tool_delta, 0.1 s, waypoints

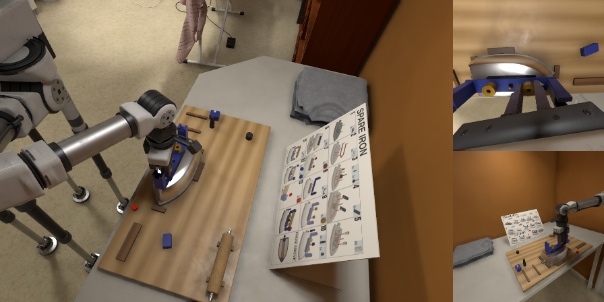R -116 638 408, 0 100 0, -9 0 -100, 22. Base. Camera 752, 6 80 60, 100 -7 0

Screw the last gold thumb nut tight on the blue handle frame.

R499500500500500581490 B500500500
